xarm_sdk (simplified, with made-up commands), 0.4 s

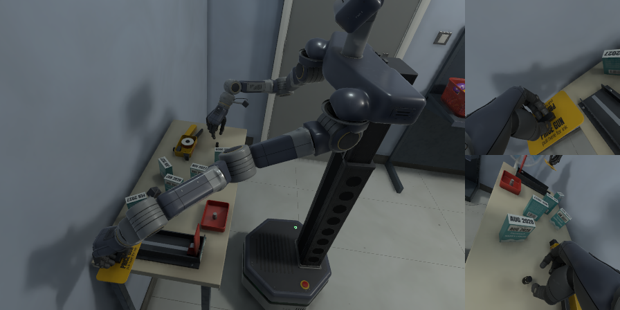R 451 -200 77, 0 0 -100, 58 81 0, 19, tips 15 23 125, 15 70 125, 7 43 74, -9 40 66, -21 40 59. L 657 483 159, -1 0 -100, -100 10 1, 10, tips 15 -37 125, 22 -61 125, 4 -61 125, -12 -56 122, -28 -58 109. Base. Camera 384 846 844, -1 -76 -65, -100 -4 7
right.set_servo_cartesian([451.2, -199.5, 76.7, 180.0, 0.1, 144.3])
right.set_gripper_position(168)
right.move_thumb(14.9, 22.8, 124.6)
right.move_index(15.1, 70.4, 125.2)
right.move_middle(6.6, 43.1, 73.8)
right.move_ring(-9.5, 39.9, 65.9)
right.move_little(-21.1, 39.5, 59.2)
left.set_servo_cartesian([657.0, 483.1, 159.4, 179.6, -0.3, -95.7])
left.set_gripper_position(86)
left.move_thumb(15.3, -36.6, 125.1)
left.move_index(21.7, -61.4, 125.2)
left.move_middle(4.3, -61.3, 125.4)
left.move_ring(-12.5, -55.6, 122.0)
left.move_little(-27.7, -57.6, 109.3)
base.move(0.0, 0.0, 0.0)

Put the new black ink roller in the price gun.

right.set_servo_cartesian([451.3, -198.9, 69.7, 180.4, 0.3, 143.7])
right.set_gripper_position(169)
right.move_thumb(15.0, 22.0, 124.6)
right.move_index(15.1, 70.2, 125.1)
right.move_middle(6.6, 43.2, 73.8)
right.move_little(-21.3, 39.6, 58.5)
left.set_servo_cartesian([657.0, 483.2, 159.6, 179.6, -0.3, -95.7])
left.set_gripper_position(0)
left.move_thumb(17.6, -47.4, 122.0)
left.move_index(21.2, -54.5, 123.1)
left.move_middle(4.6, -56.8, 123.7)
left.move_ring(-12.4, -55.4, 121.9)
left.move_little(-27.6, -57.5, 109.3)
base.move(0.1, 0.0, 0.0)
